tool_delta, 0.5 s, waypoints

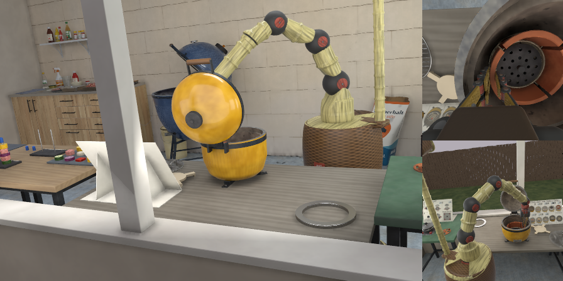R -31 522 1927, 0 100 -1, 90 0 -44, 13. Base. Camera 671, -3 25 97, 99 11 0

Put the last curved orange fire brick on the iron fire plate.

R499499511500500500487
